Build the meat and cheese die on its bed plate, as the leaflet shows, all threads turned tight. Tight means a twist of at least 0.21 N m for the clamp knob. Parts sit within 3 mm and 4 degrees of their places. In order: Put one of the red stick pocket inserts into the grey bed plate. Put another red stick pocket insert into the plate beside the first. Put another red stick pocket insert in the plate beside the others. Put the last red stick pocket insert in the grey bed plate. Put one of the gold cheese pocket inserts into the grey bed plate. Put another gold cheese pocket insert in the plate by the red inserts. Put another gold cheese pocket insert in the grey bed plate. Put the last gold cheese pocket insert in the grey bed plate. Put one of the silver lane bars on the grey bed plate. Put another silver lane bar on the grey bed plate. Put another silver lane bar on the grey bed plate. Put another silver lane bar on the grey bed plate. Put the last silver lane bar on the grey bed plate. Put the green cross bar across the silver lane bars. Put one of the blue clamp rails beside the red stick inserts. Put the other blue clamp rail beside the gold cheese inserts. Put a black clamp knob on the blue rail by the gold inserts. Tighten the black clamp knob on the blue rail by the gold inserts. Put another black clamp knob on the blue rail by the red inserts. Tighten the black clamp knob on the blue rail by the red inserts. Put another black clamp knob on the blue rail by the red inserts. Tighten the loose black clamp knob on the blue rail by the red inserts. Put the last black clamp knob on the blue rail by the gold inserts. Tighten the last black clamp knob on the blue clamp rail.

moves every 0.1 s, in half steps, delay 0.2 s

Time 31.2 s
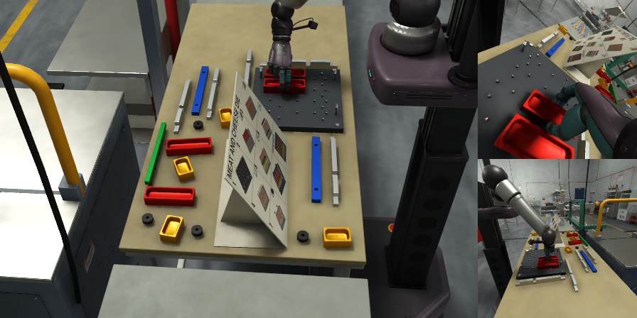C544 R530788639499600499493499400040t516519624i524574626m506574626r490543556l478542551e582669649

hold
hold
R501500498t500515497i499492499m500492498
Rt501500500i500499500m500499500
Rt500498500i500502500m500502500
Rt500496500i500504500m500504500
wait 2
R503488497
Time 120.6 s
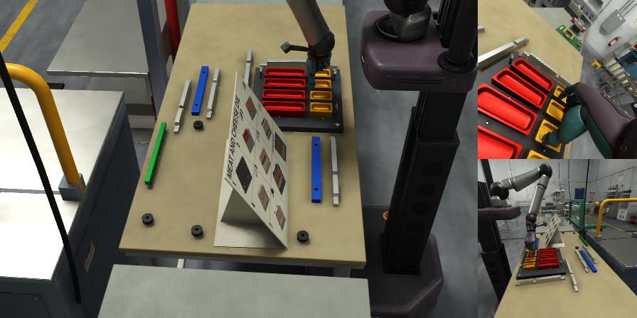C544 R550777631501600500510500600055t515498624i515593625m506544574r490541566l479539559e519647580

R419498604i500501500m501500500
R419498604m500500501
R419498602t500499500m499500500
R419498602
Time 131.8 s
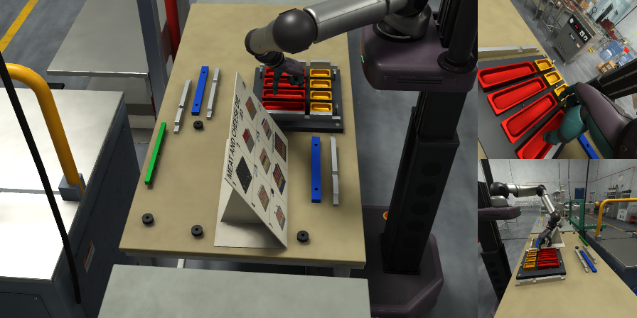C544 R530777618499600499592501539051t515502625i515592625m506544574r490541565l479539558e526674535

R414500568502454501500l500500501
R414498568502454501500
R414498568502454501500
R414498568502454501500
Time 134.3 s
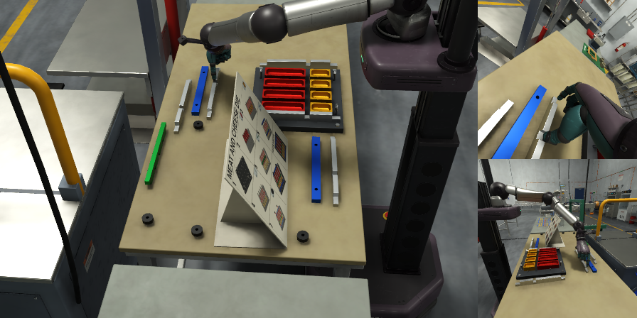C544 R471790662500600500509500600051t515502625i515592625m506544574r490541566l479539560e515691572

hold
hold
Rt500498500i500495500
hold
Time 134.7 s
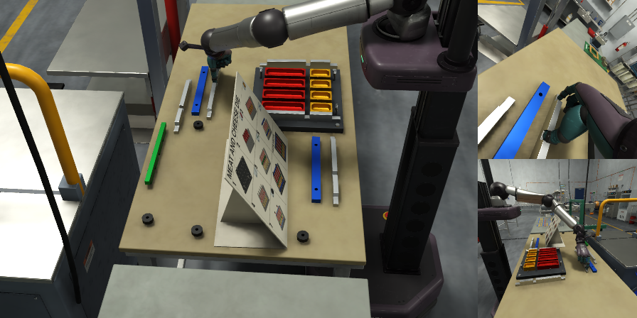C544 R471794662500600500509500600050t515502625i515592625m506544574r490541566l479539560e515696573

Ri500495500
Rt500498500i500495500
Ri500495500
R502498501t500498500i500495500
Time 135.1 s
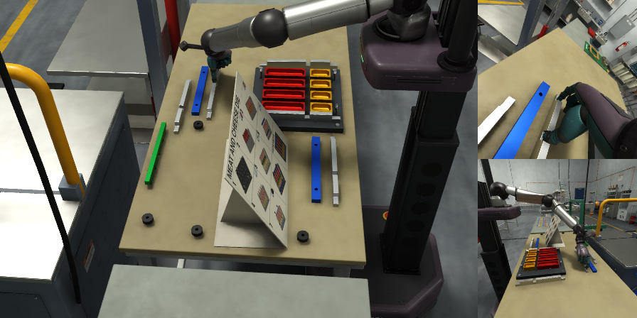C544 R471794662500600500509500600049t515501625i515586625m506544574r490541566l479539560e515696573

Rt500503500i500496500
Rt501516501i501486499m500500498r500500498l500501498
Rt501529499i502476496m500500497r500500497l501500497
Rt501531498i502473495m500500497l501500497
R502494501t501531497i502472494m500500497r500500497l501501497
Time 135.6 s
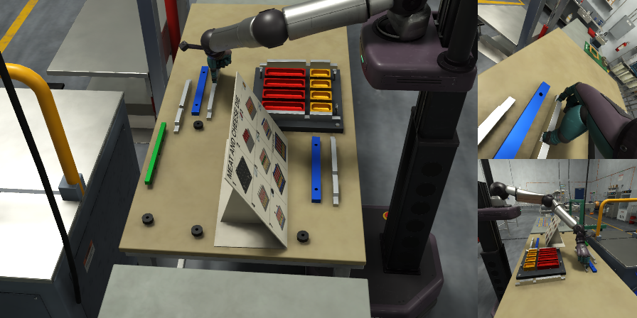C544 R471794662500600500509500600047t515501625i515582625m506544573r490541565l478539559e515696573

R503476500i503471494m500500497r500500497l501500498
R503450500499502502500m500500497l500500498
R504414498m500500497r500500497l500500498
R511388496499506502500
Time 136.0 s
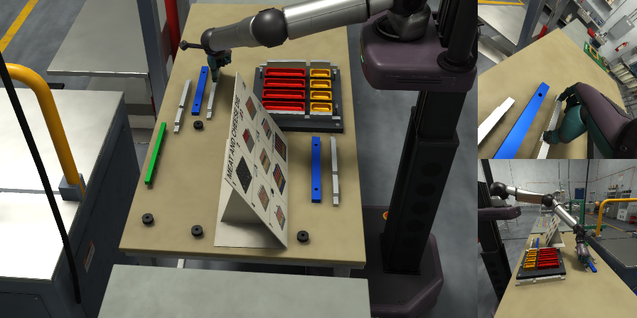C544 R471793663500600500509500600045t515503625i515582625m506544569r490541561l479540555e515695573

R536396489498516499500t502530498m500500497r500501497l500501498
R564420476498530499500
R586456469498542499500m500500497r500501498l500501498
R594478463497548500500
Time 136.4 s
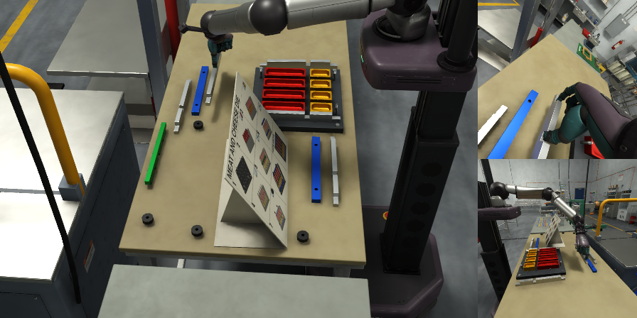C544 R474776661500600500515500599045t515503625i516582625m507544565r490541558l479540553e514683568

R598494464497550500500m500501498r499501498l500501499
R598498464497550500500
R598498464497550500500
R600498463497548500500
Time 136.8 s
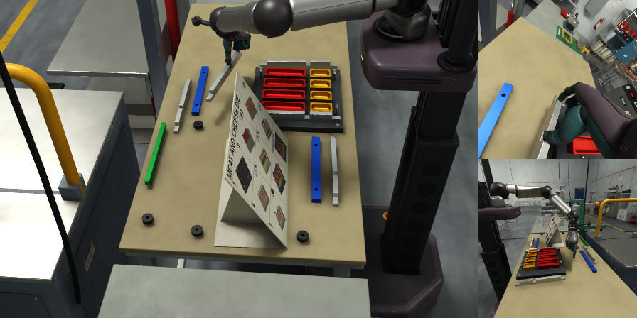C544 R490773655499600500541500591046t515503625i516582625m507545563r490542557l478541551e516679560

R600498463497548500500
R600500463498548499500
R598498464498550499500
R598498464497550500500
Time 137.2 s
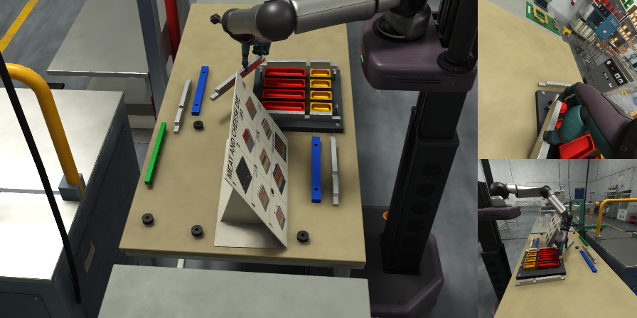C544 R506773649499600500565501576046t515503625i516582625m506545562r490542556l478542551e517678554

R598498464499550502500
R598498464499550502500
R598498464499548502500
R598498464497548500500
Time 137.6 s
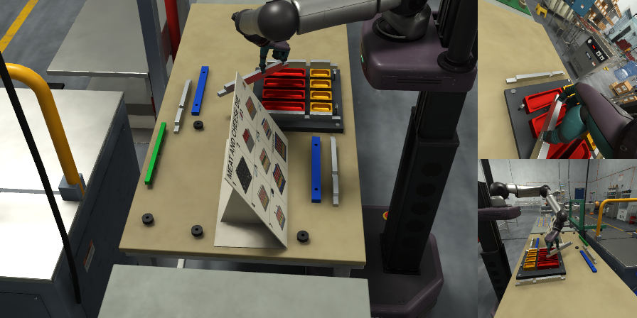C544 R523773642499600500585501553046t515503625i516582625m506545562r490542556l478542551e518677551

R600498463497548500500
R600498463499550502500
R598498464499550502500
R596500464499548502500t503530498i502471494r500501500e494494519
